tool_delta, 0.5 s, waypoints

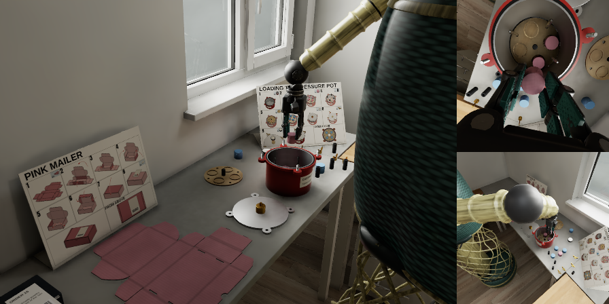R 245 602 1412, 1 100 -2, -91 1 40, 34. Base. Camera 810, 0 44 90, 100 0 0

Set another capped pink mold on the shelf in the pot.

R585469527501504446497 B500500500
